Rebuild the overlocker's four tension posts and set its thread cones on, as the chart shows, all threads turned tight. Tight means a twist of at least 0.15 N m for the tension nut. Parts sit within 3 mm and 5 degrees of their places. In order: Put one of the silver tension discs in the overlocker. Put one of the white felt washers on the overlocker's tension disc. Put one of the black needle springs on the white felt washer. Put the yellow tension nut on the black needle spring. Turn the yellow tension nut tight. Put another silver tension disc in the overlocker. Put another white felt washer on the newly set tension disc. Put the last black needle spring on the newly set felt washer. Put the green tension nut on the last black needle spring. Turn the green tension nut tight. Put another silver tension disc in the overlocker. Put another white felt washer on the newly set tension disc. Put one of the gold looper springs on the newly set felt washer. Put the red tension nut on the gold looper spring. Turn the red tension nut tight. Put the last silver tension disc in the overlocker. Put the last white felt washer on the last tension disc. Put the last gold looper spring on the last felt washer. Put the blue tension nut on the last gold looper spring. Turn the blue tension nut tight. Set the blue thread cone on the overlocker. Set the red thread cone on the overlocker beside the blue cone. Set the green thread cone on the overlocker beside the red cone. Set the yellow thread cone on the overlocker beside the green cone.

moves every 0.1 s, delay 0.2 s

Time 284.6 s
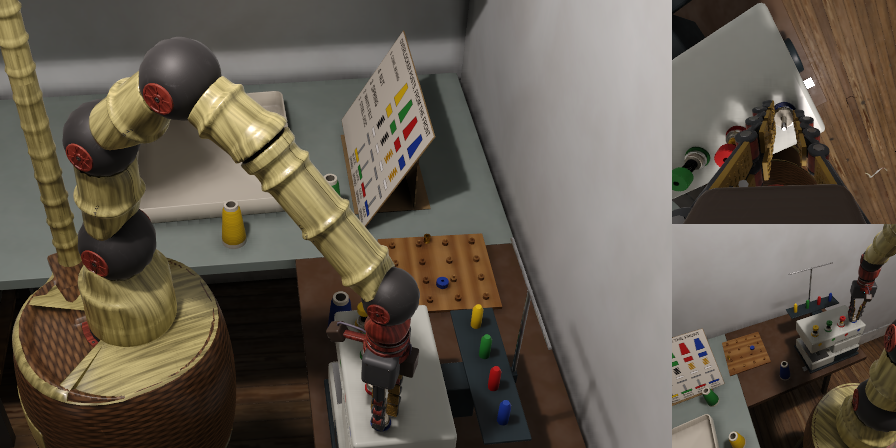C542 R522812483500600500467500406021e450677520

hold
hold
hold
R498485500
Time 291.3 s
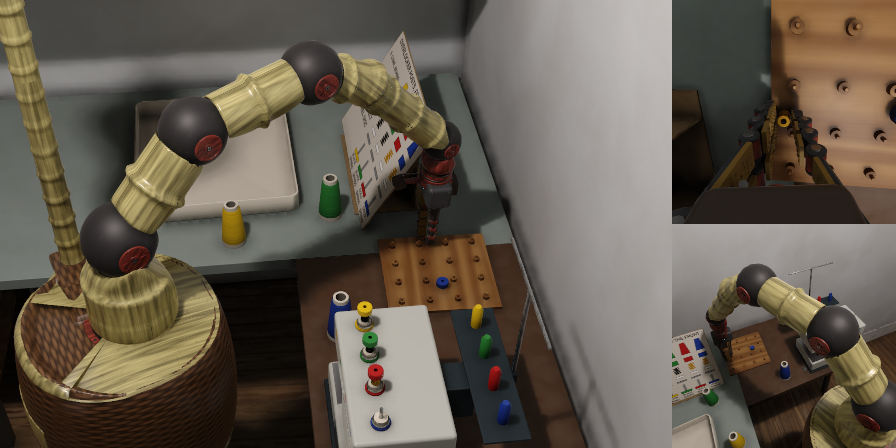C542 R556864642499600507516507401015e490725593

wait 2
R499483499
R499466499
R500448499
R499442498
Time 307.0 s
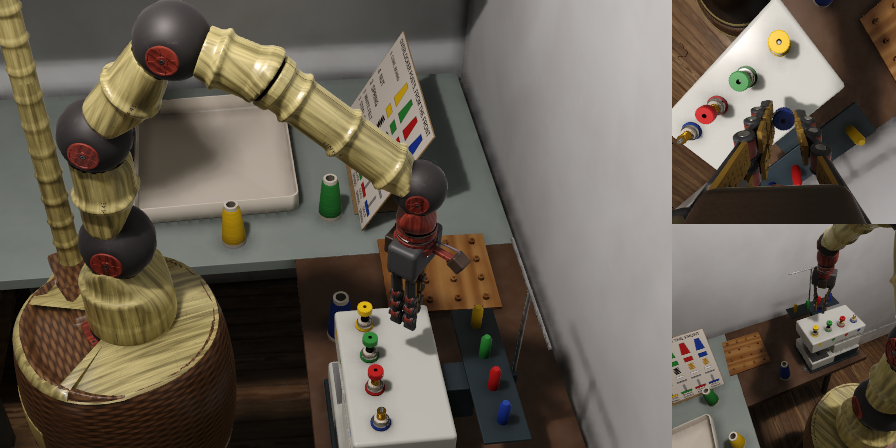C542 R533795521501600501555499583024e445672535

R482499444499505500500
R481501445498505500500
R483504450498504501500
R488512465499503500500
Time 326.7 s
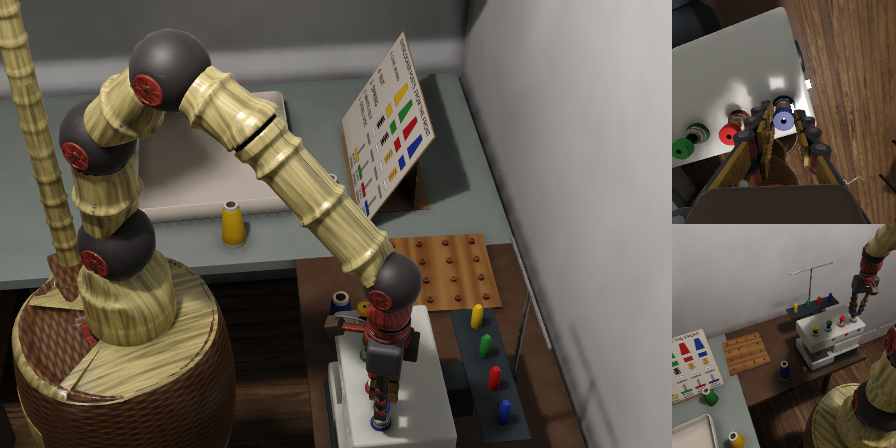C542 R522804483499600500474500403024e447675522

R499498500499560500500
R499498500499559500500
R499498500499559500500
R499498500500560500500
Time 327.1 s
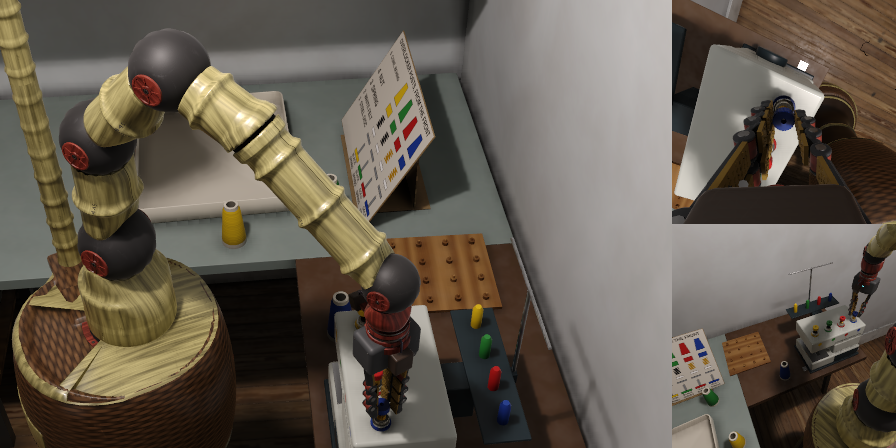C542 R522804483500600500411500455024e446675522

R499498500500560500500
R499498500500560501500
R499498500499559501500
R499498500499559501500
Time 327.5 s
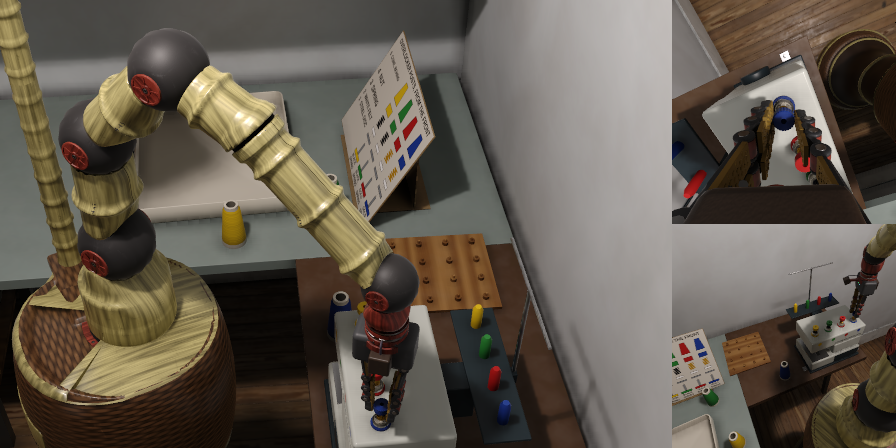C542 R522804483500600500403500526024e446675522

R499498501499560500500
R499498501499560500500
R499498501499560500500
R499498500500547500500
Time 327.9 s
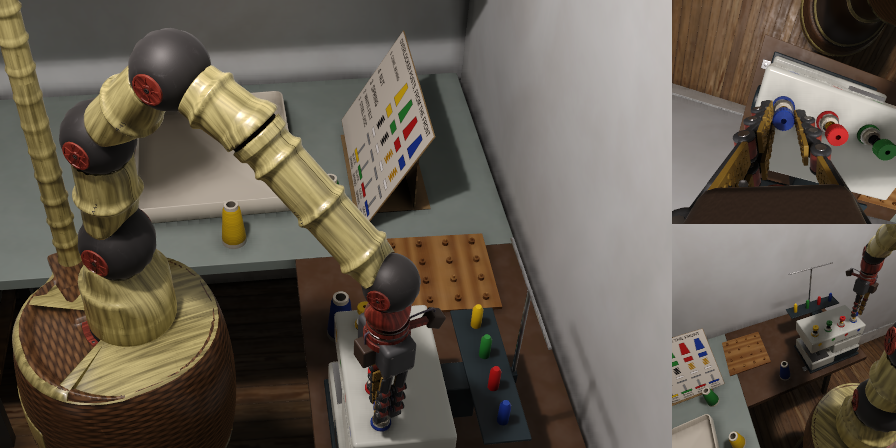C542 R522804483500600500463500593024e446675522

R499498500500525500500
hold
hold
hold
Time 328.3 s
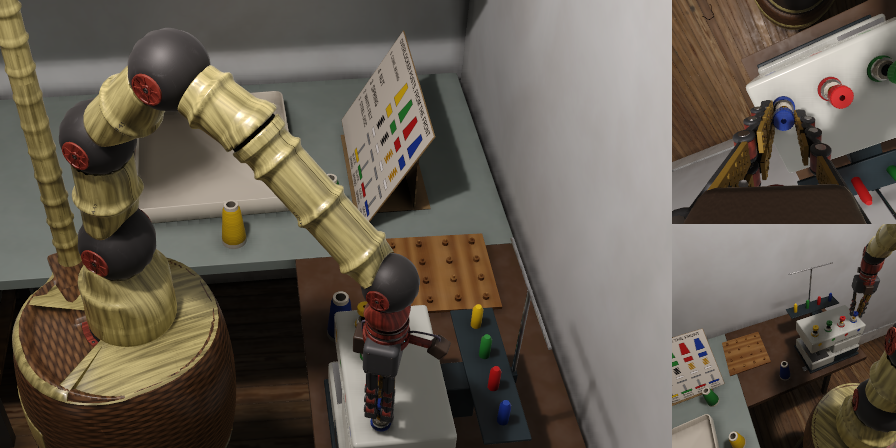C542 R522804483500600500525500597024e446675522

R499498500500500500510
R499498500500500500508
hold
hold
hold
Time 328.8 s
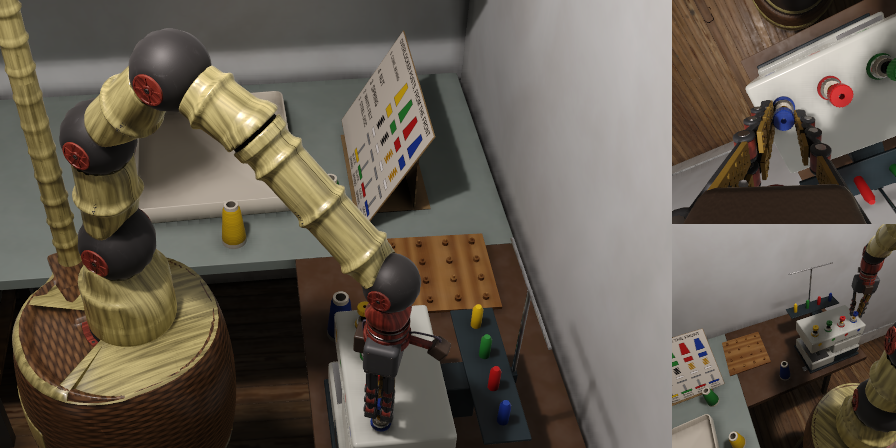C542 R522804483499600501526500597024e447675522

R498499501
hold
hold
R498498501500487499500
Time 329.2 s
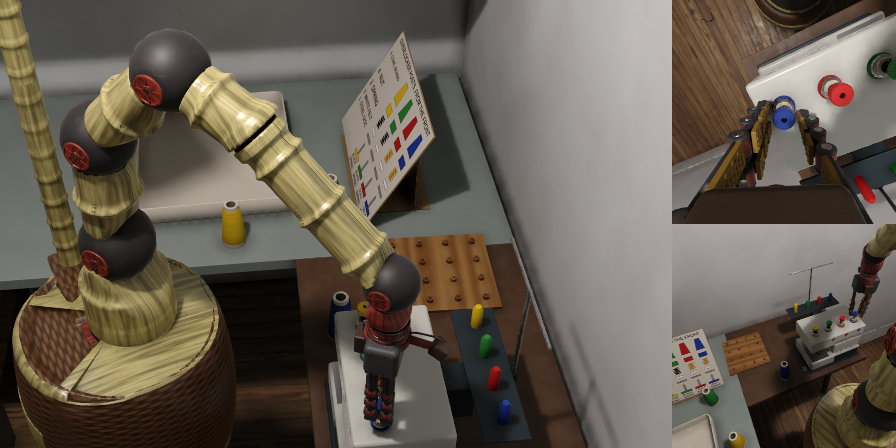C542 R522804483500600501526500597033e446675522

R498498500500465499500
R498498500500448499500
R499498500500442499500
R499498500500441499500
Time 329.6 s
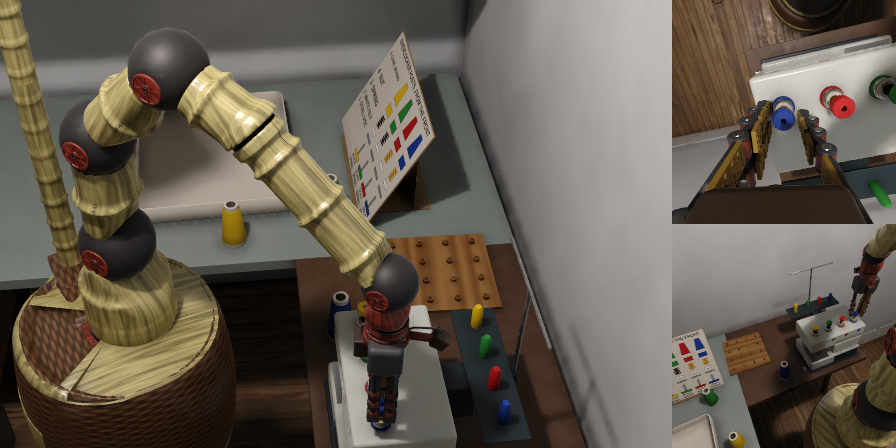C542 R522804483500600500496500600033e446675522

R498498500500440500500
R498499500500440500500
R499499500501441500500
R499498500501441499500
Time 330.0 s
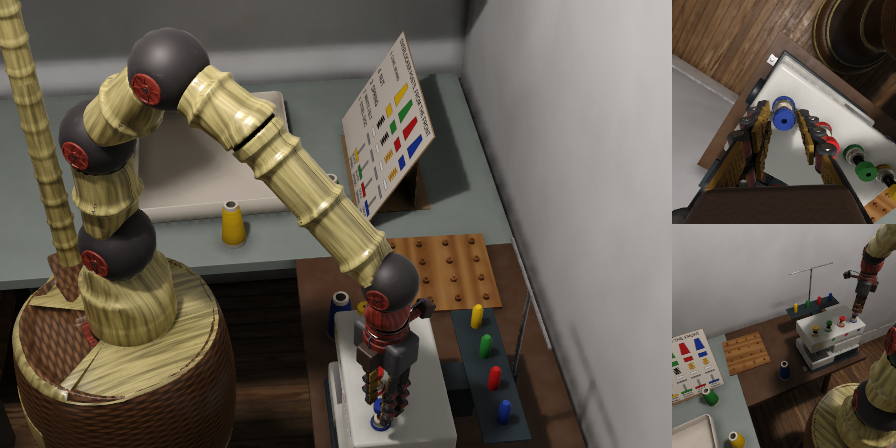C542 R522804483500600500423500564033e446675522

R499498500500440499500
R499498500500440499500
R499498500500441500500
R499498500501441500500
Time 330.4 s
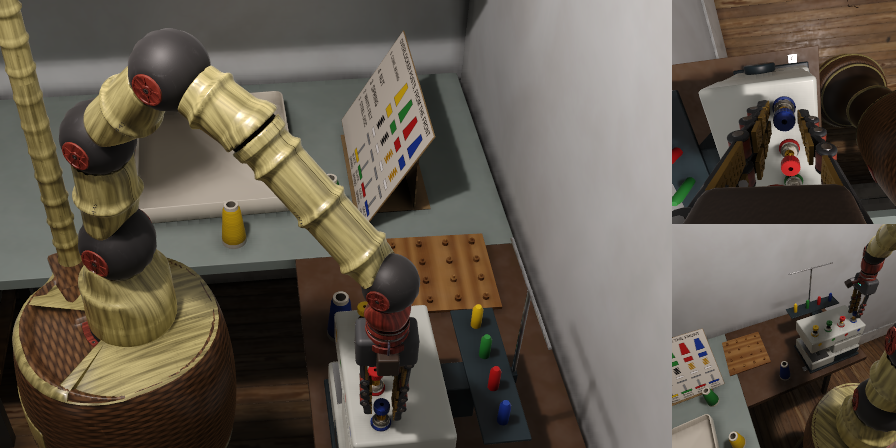C542 R522804482500600500401500486033e446675522

R499499501501440499500
R499499501500440499500
R499498501500441499500
R499498501500441499500
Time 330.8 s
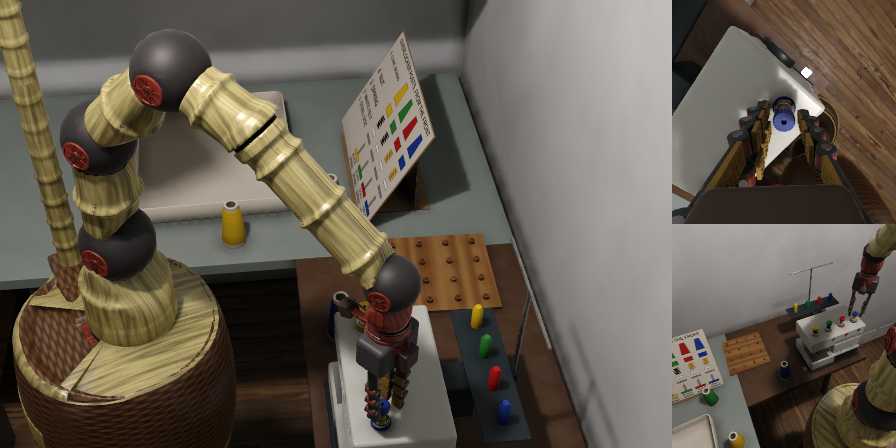C542 R522804482500600501444500417033e446675522

R499498501500441499500
R498499500500440500500
R498498501500440500500
R499498501501440499500
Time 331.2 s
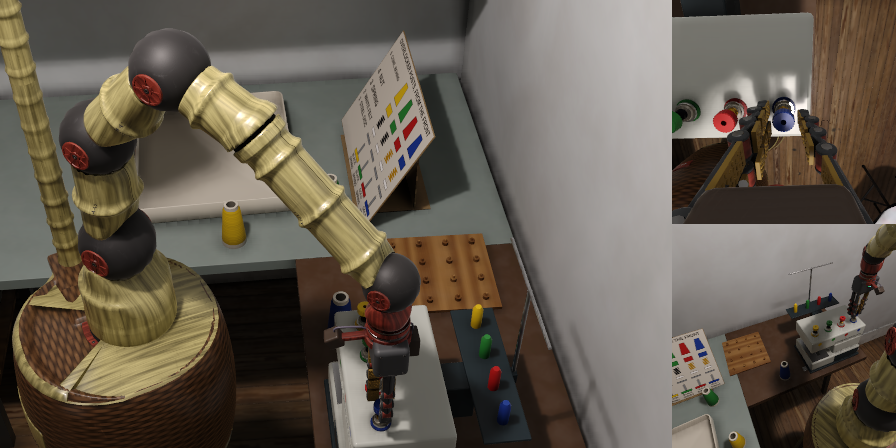C542 R522804483500600500523500403033e446675522

R499498501501441499500
R498498501500441499500
R498499501500441499500
R498498501500440499500
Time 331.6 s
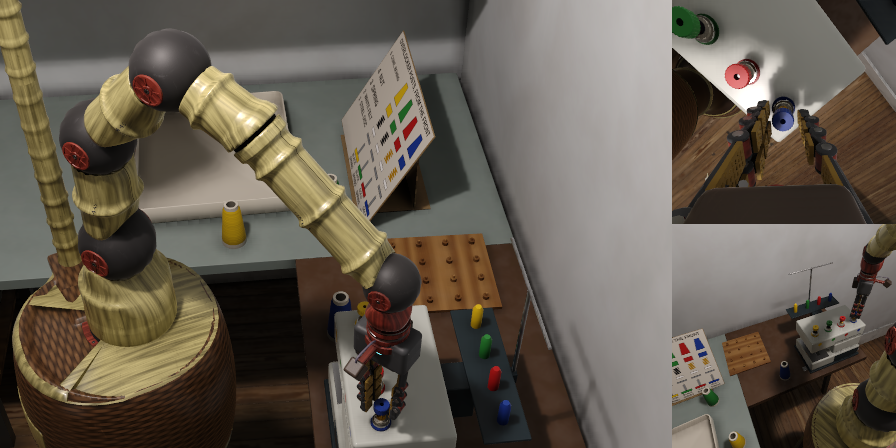C542 R522804483500600501588500452033e446675522

R498498500500440499500
R498498500500440499500
R498499501500441500500
R498499501500453500500
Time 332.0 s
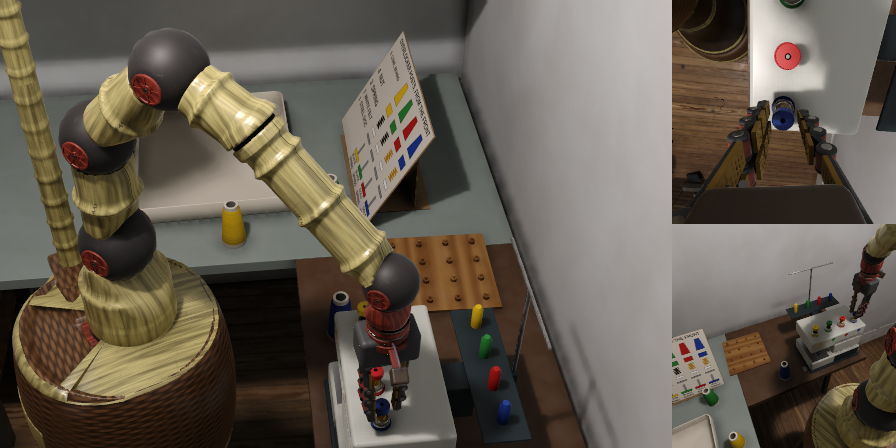C542 R522804483500600500594500533033e446675522

R499498501500475500500
hold
R498498500
R498499500500500499489
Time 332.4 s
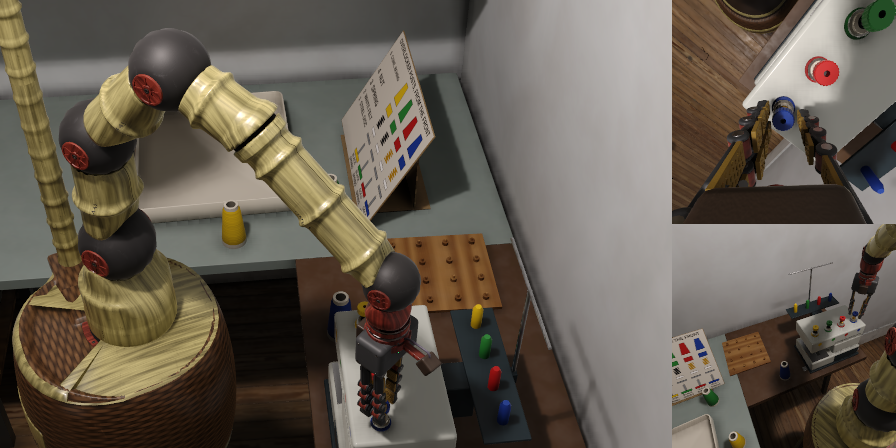C542 R522804483500600500565500576033e446675522

hold
hold
hold
hold
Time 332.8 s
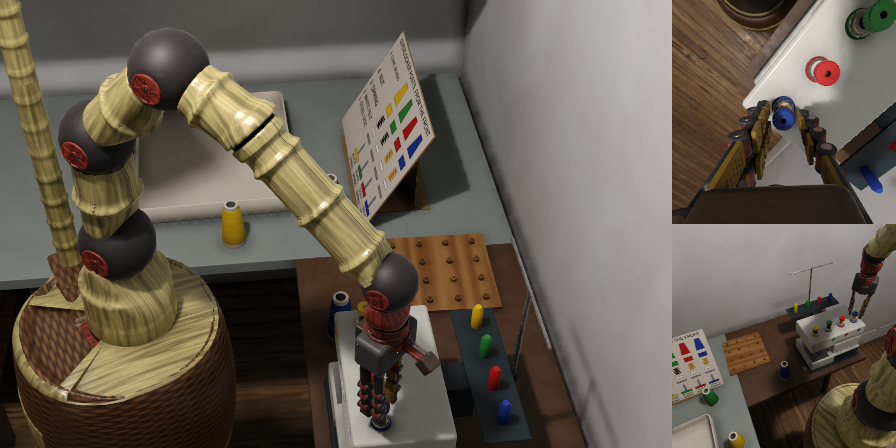C542 R522804483500600500564500576031e446675522

hold
R499498501500513500500
R499498501500535501500
R499498501500552501500
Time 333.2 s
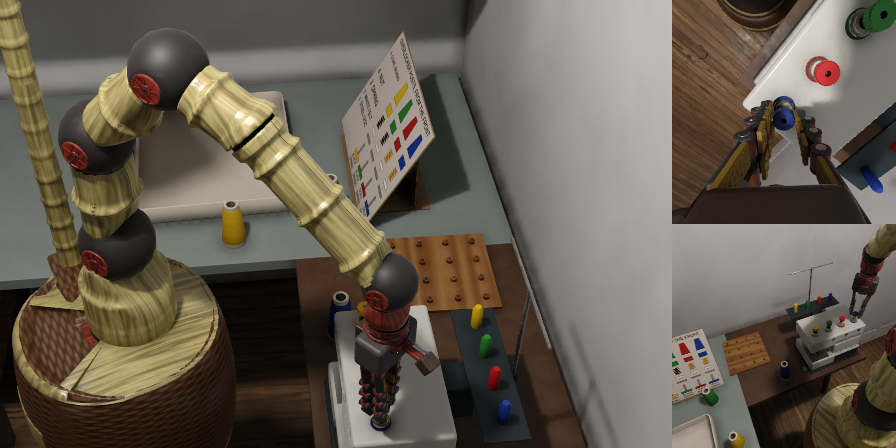C542 R522805483500600500565500576025e446675522

R499498501500559501500
R499498501500560500500
R500498501499560500500
R500498500499559501500
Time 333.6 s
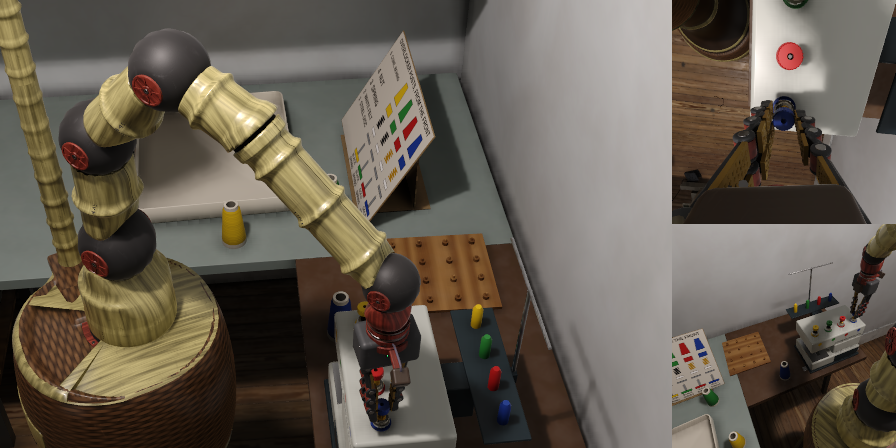C542 R522805483500600500599500514024e446675522

R500498500500559500500
R500498500500560500500
R500498500500560500500
R500498500500559500500
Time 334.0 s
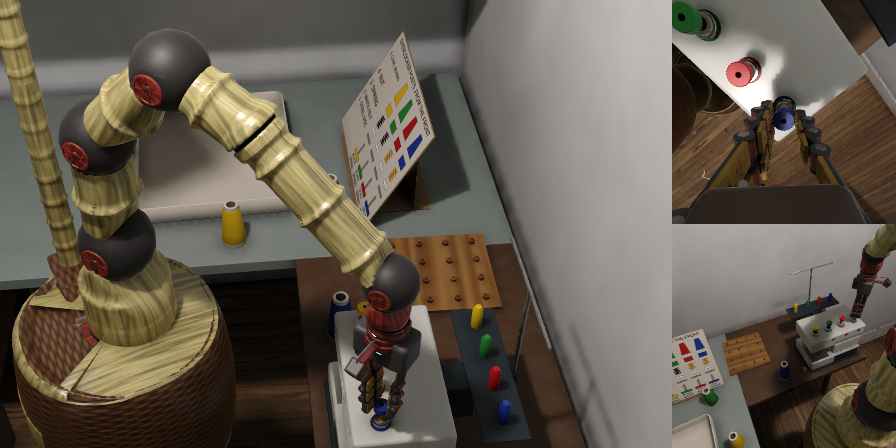C542 R522805483500600500577500437024e446675522

R500498500500559500500
R500498500500560500500
R500498500499560500500
R499498500499560500500
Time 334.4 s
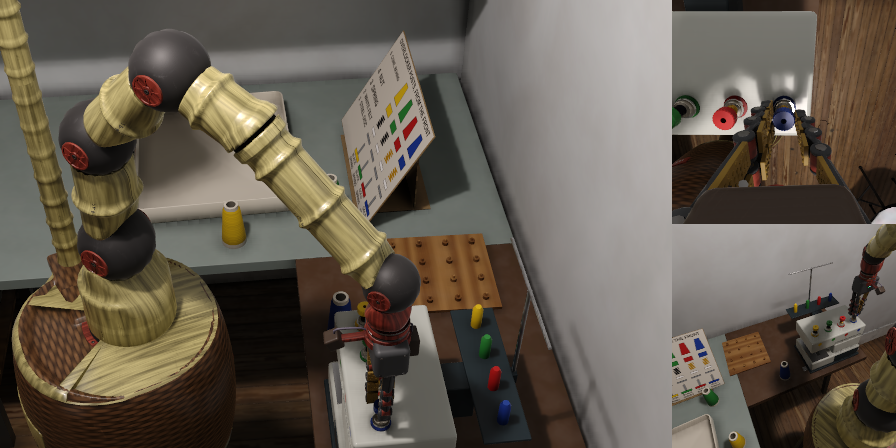C542 R522805483500600500505500400024e447675522

R499498499499559500500
R499498499500560500500
R499498499500560500500
R499498500499560500500
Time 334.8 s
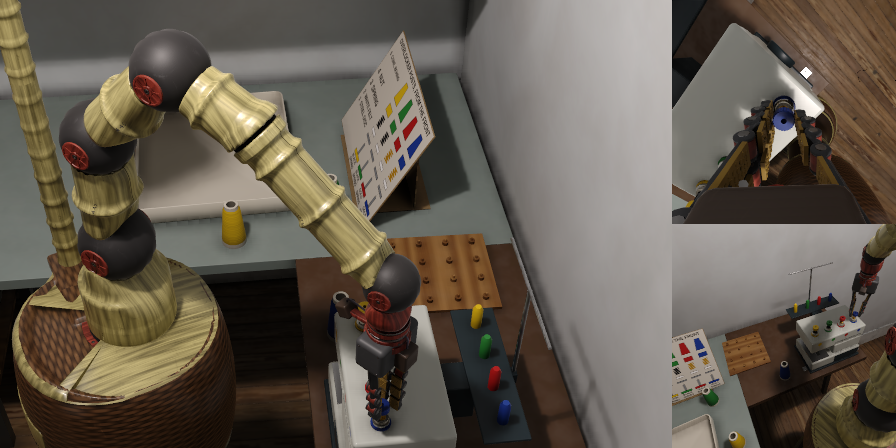C542 R522805483500600500430500429024e447675522

R499498500499559500500
R499498500499559500500
R499498500499560500500
R499498500499560501500
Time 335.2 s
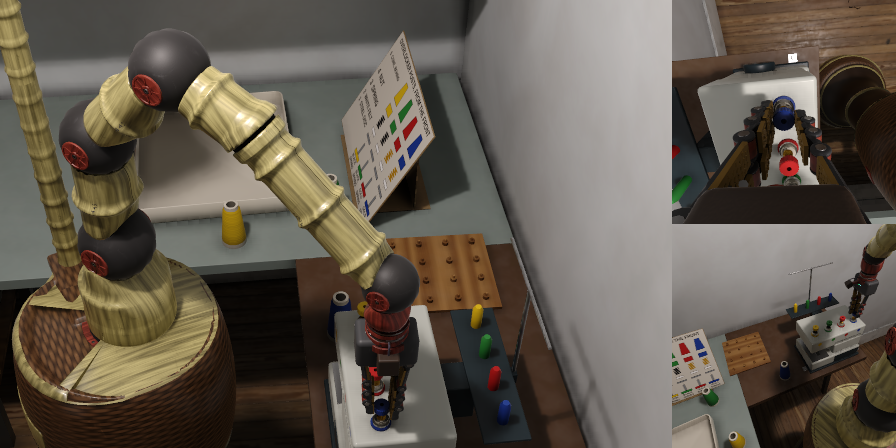C542 R522805483500600500400500505024e446675522

R499498500500559501500
R498498500500559500500
R498498500499560500500
R499498501499560501500
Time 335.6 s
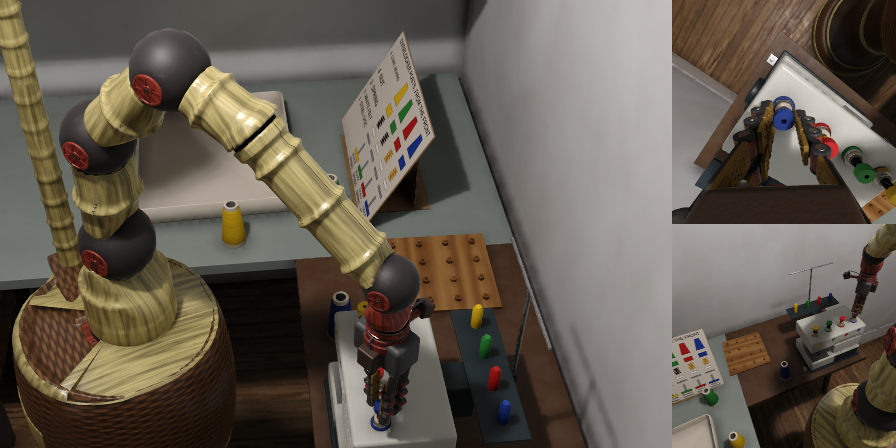C542 R522805483500600500436499577024e446675522

R499498501499560501500
R499498501500547500500
R498498501500525499500
hold
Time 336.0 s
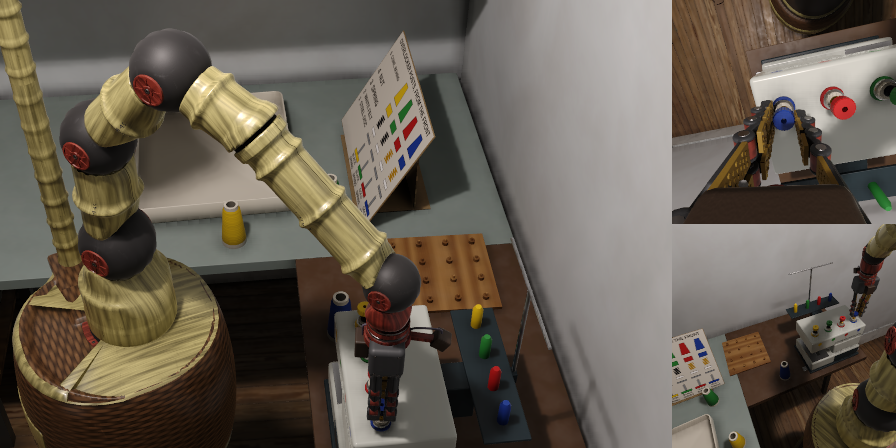C542 R522805483499600500514500599024e447675522

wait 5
R498497501
hold
hold
R498497501500500501510
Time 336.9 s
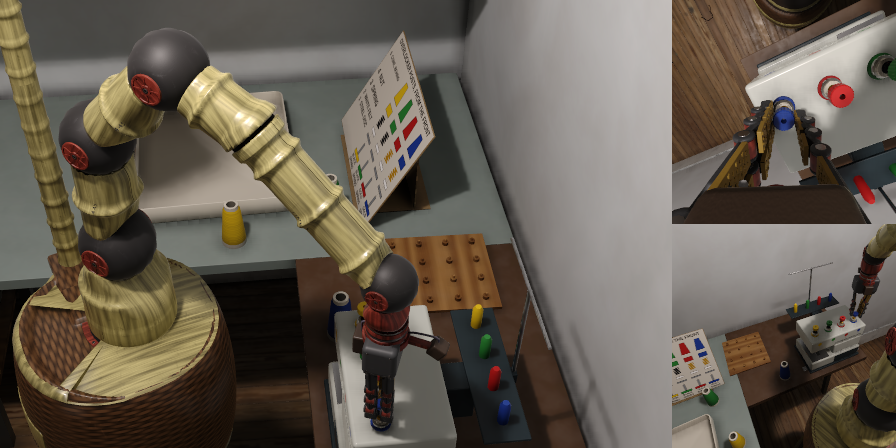C542 R522805483500600500526500597024e446675522

R498497501500500500508
R498497501500500500500
hold
hold
R498498501
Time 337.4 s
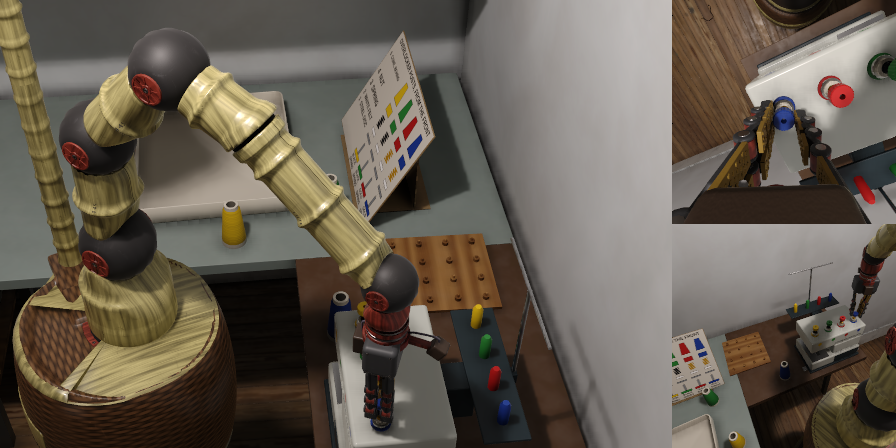C542 R522805483500600500526500597024e446674522

hold
R499499500
R499498500500488500500
R498498500500467500500
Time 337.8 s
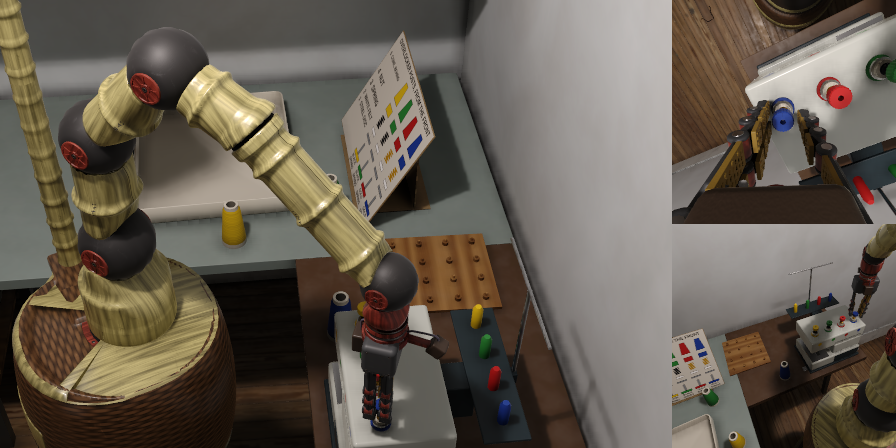C542 R521804483500600500526500597033e446675522

R498498500500450499500
R499498500500444499500
R499498500500443499500
R499499500500443500500
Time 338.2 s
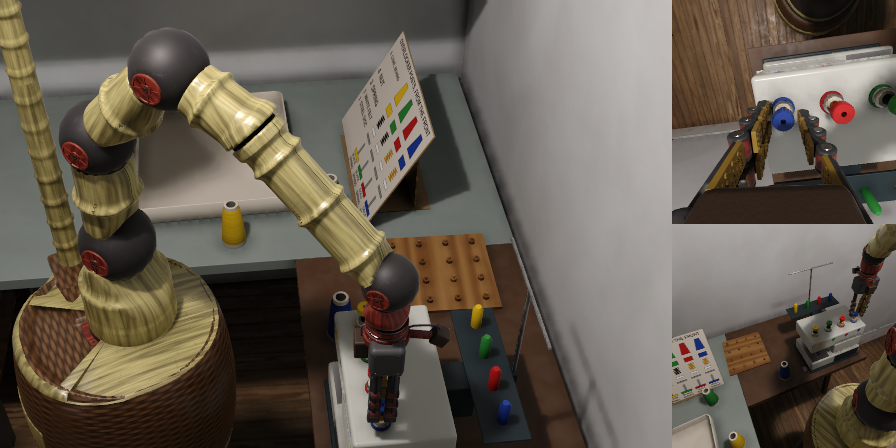C542 R521804483500600500487500599033e446675522

R498499500501443500500
R498498500501443500500
R499498500501443499500
R499498500500443499500
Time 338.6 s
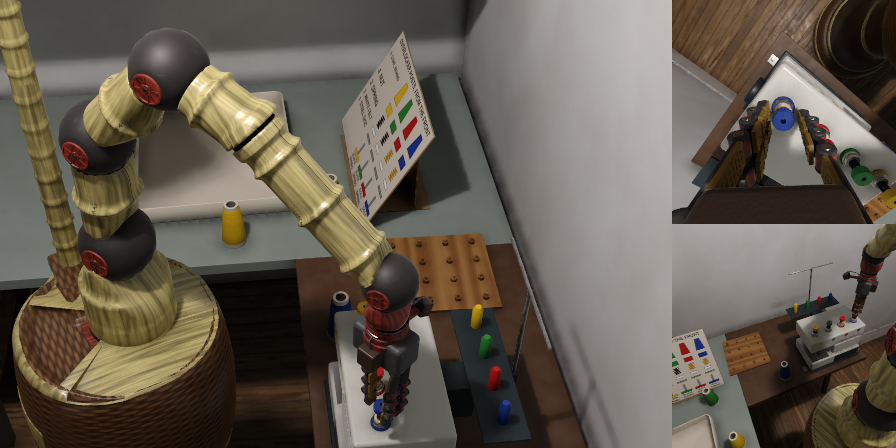C542 R521805483500600500420500560033e446675522

R499498500500444499500
R499498501500444499500
R499498501501443499500
R499499501500443500500
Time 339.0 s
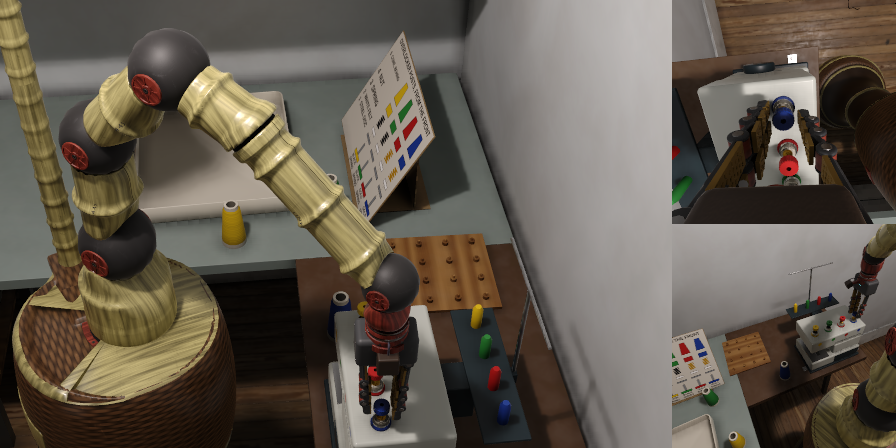C542 R522804483500600500401500485033e446675522

R499499500500443500500
R499499500500443499500
R499498500501443499500
R498498501500443499500
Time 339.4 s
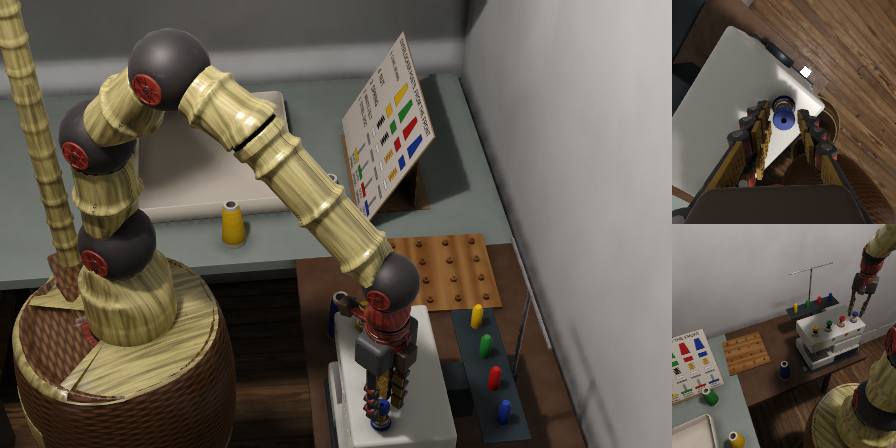C542 R522805483500600500441500419033e446675522

R499498501500443500500
R499498501500443500500
R499498501500455499500
R498498501500477499500
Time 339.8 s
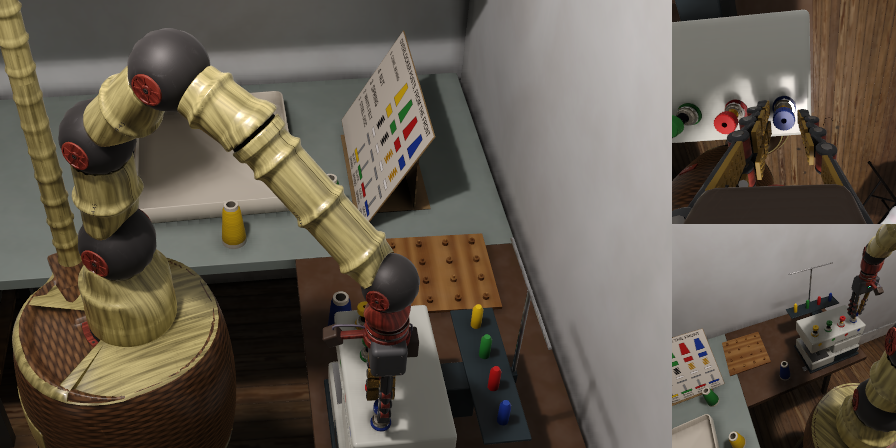C542 R522805483500600500517500402033e446675522

R498498501
R498498500500499500500
R499499500500500500486
hold
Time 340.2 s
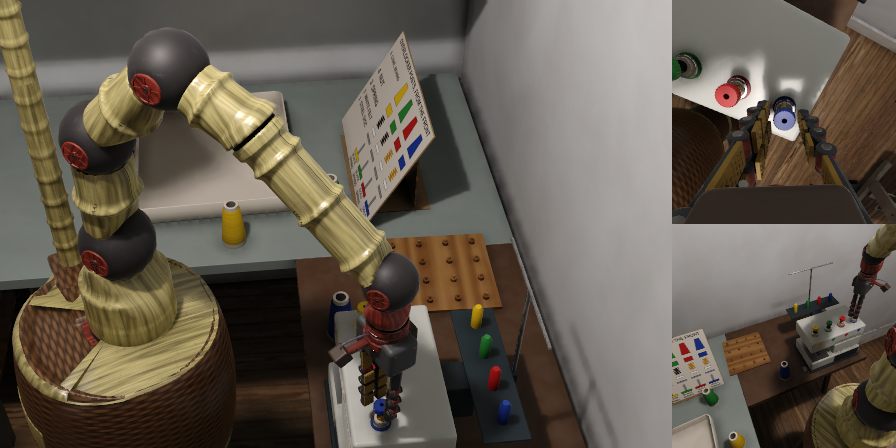C542 R522804483500600500555500416033e446675522

hold
hold
hold
hold
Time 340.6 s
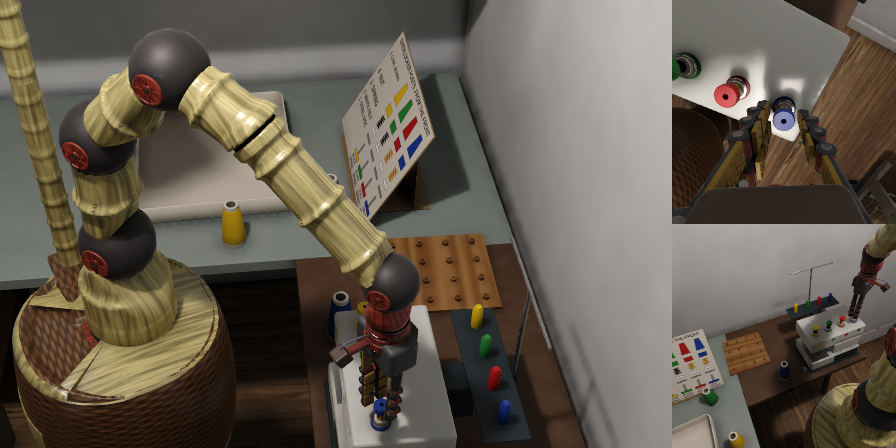C542 R522805483500600500555500416031e446675522

hold
R498498501500500500493
R498498501500511500504
R498498501500532500500
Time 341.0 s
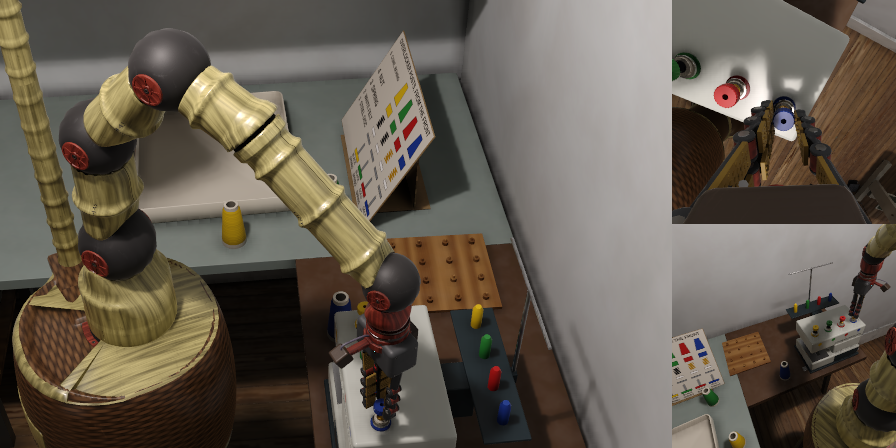C542 R522805483500600500555500416024e446675522

R498498501500548500500
R498498501500554501500
R498498501500555501500
R498498501500555501500
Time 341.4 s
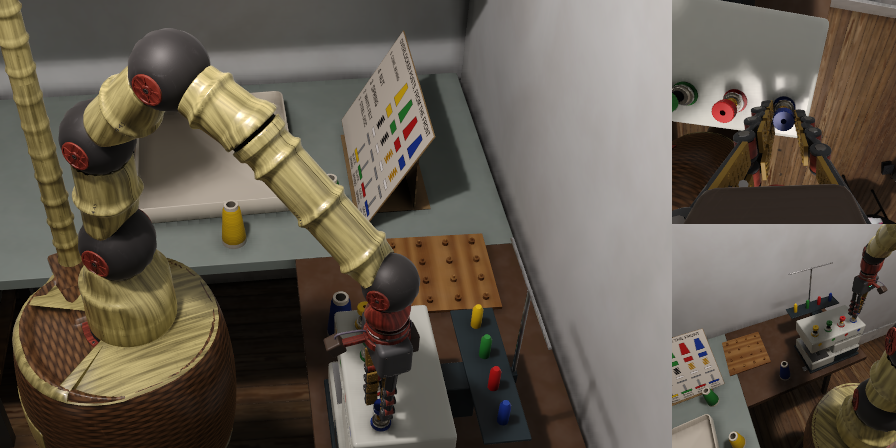C542 R522805483500600500521500402024e446675522

R498498501500555500500
R498498501500555500500
R498498501500556501500
R498498501500556501500
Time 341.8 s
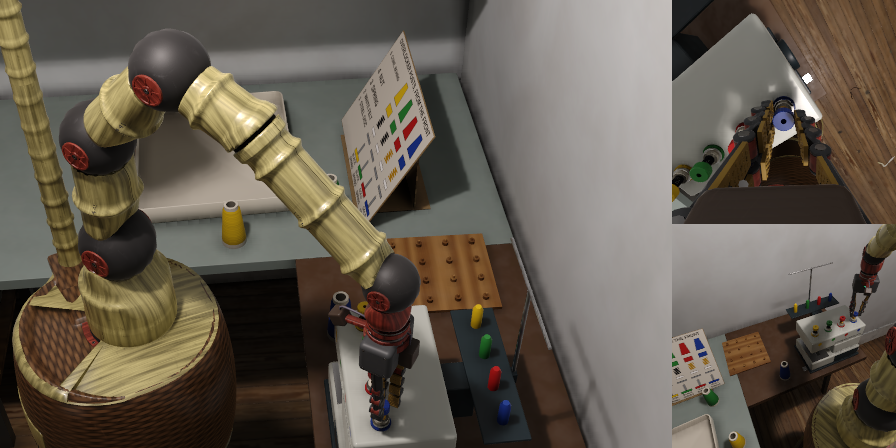C542 R522805482500600500448500415024e446675522

R498498501500556500500
R498498500499555500500
R498498500500555500500
R498498499500556501500
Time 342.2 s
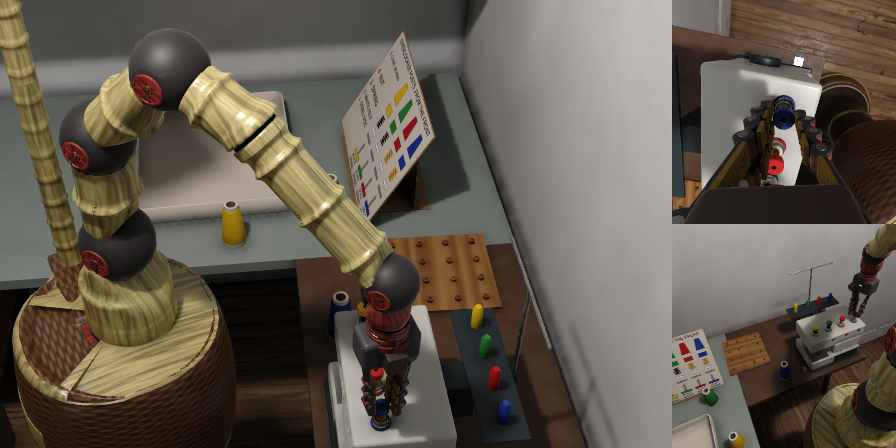C542 R522805483500600500406500466025e446675522

R498498501500556500500
R497498501499555501500
R498498501499544500500
R498498501500524500500
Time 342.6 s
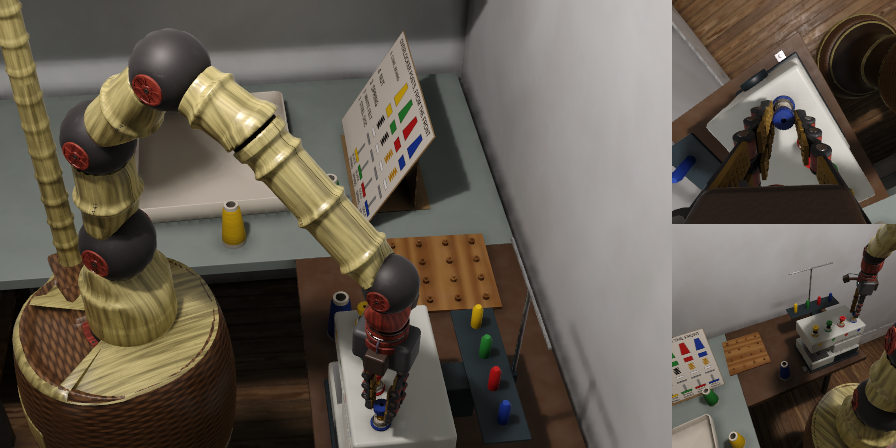C542 R522805483500600501413500550025e446675522

hold
hold
R497498500500500501510
R497498500500500501508
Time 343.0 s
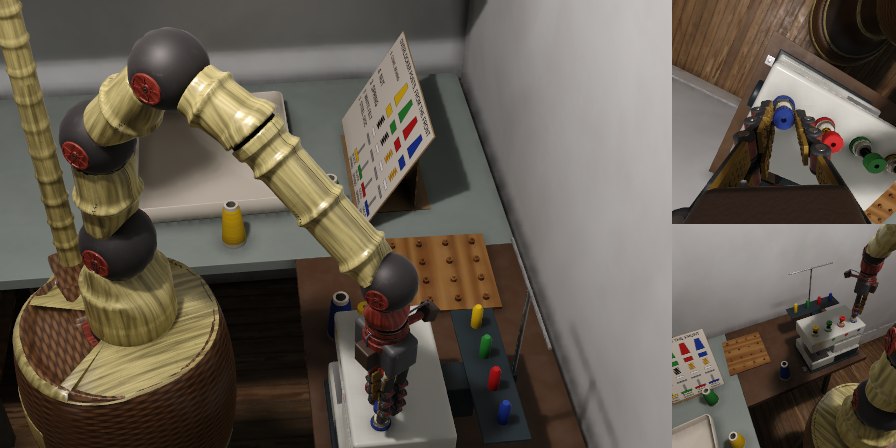C542 R522805483501600500439500579024e446674522

hold
hold
hold
hold
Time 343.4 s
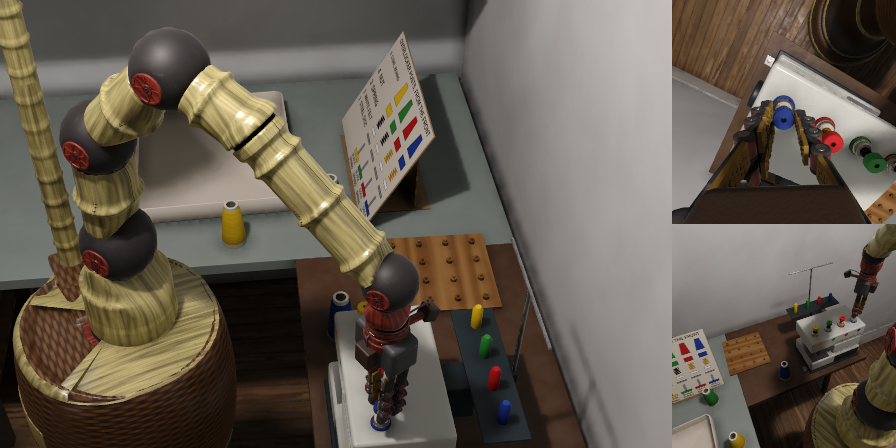C542 R522804483500600500439500580026e446674522

hold
hold
hold
hold
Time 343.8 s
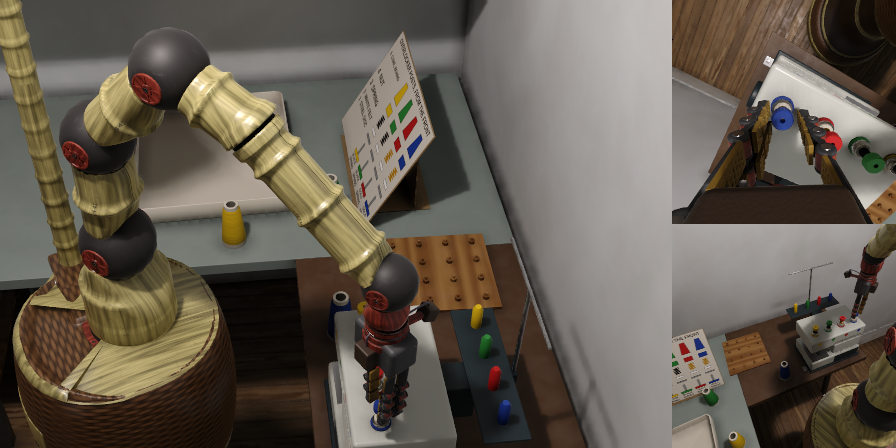C542 R521804483500600500440500580032e446675522

hold
hold
hold
R499499500
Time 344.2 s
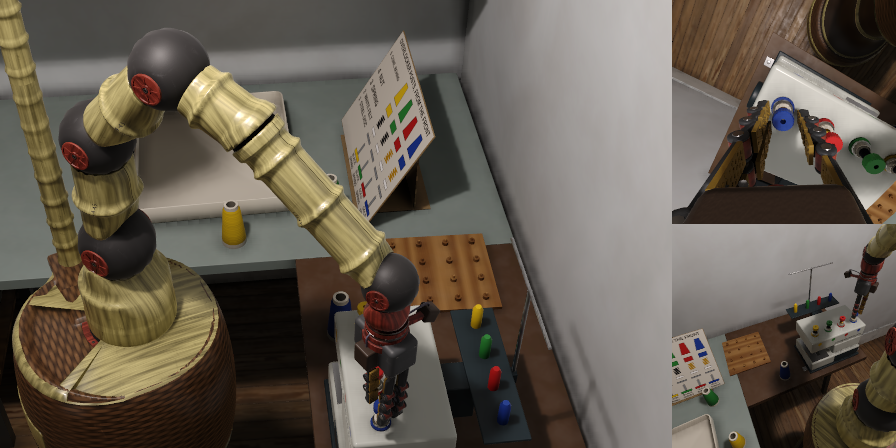C542 R521804483500600500439500580032e446675522

hold
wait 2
R499484501
R498471504500498499520
R496467519500487499500
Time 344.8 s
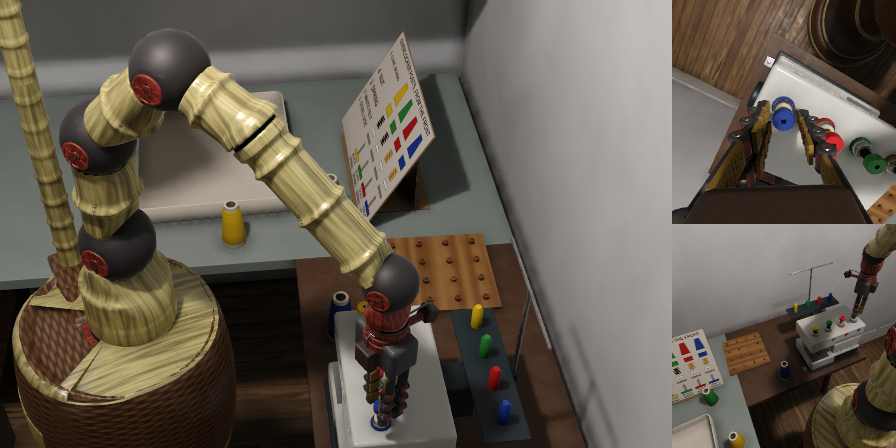C542 R522805483500600500439500579032e446675522

R491477537500474500500
R491488551500463500500
R490496557500458500500
R489501559501457500500
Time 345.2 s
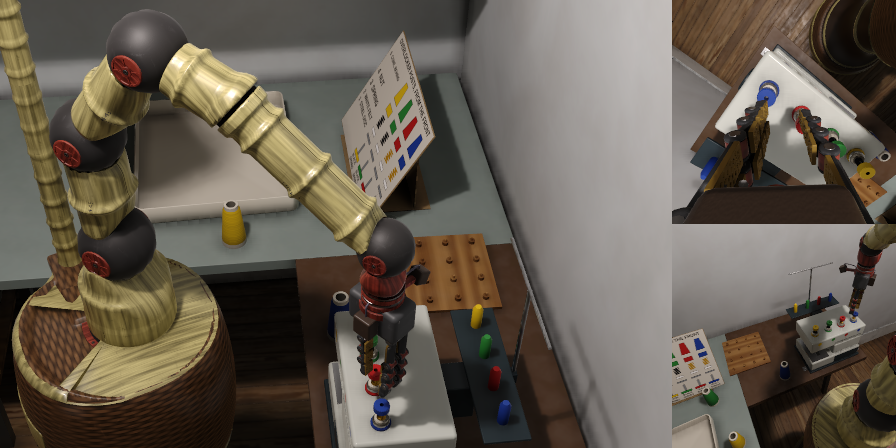C542 R520794492500600500422501563040e439671528

R489501559501457500500
R488501559501457500500
R488501560501456500500
R488501560502456501500
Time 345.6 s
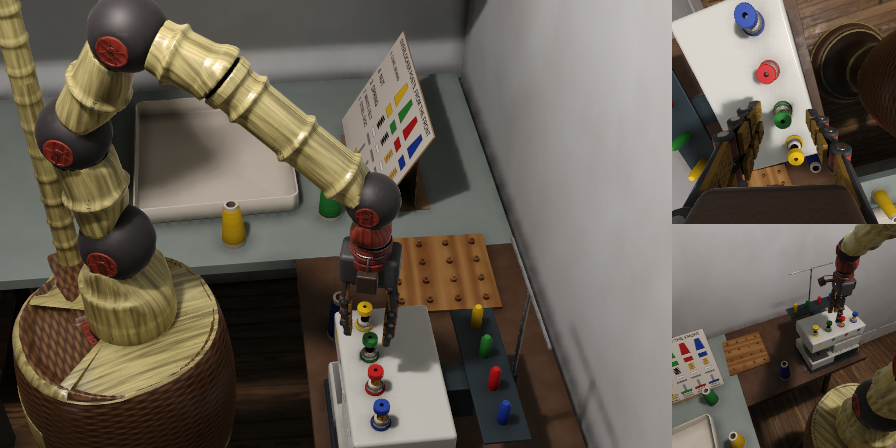C542 R516794516501600499400501508052e431669535

R489502559502456501500
R490507557502457500500
R490513554502457500500
R490522550501456500500
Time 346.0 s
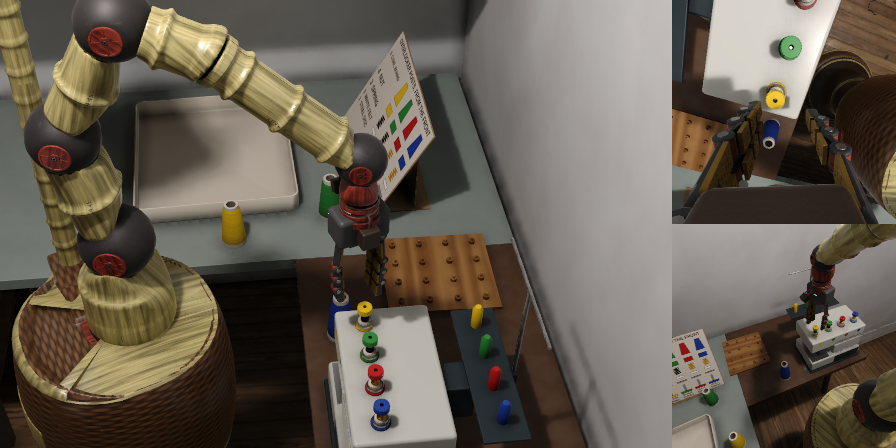C542 R512795540500600499414500449052e426668540

R491530546501456500500
R491538543502456500500
R493542540502457500500
R493545536502460500500
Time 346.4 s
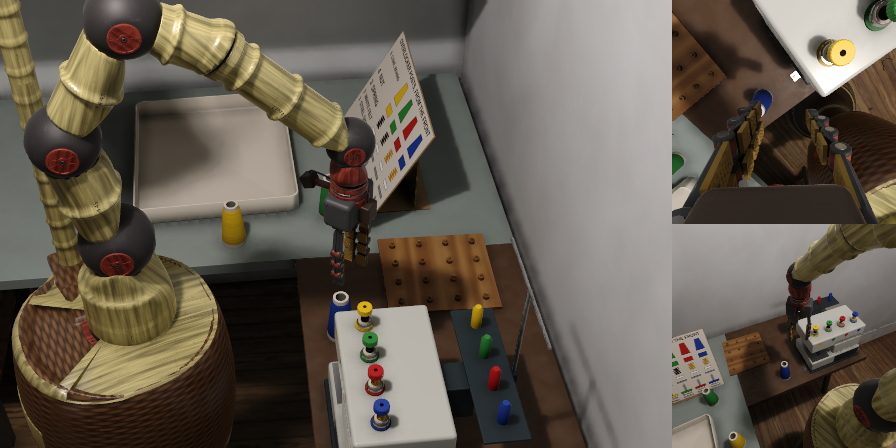C542 R509805560500600499458499409052e428669544

R493545532501465500500
R495540520501476500500
R497531509501488500500
R499517502
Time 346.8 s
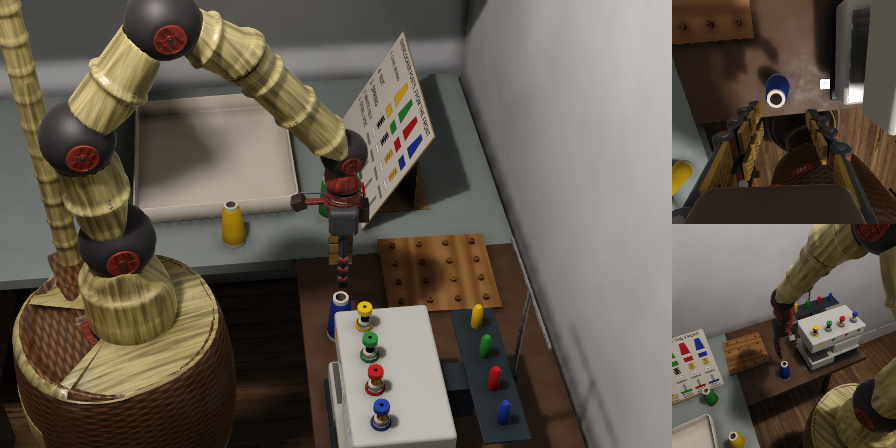C542 R506823575500600499510499401052e440674551

hold
hold
R499499498
hold
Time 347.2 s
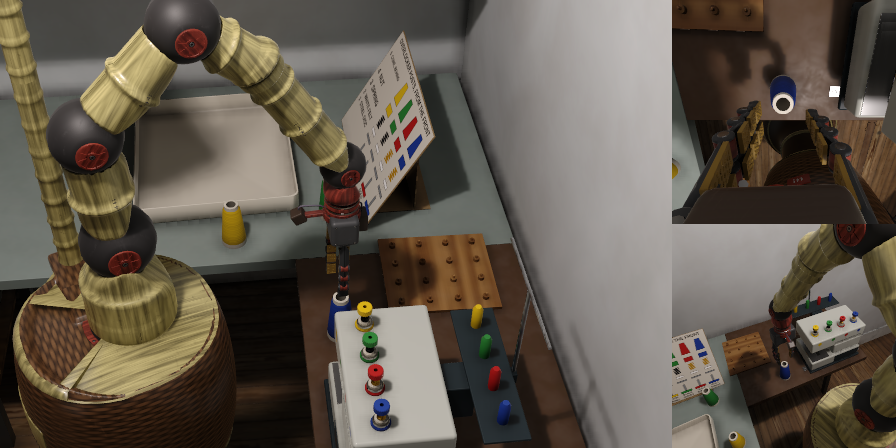C542 R506830576500600499516499401052e446678554

hold
hold
R500499498
R500499498
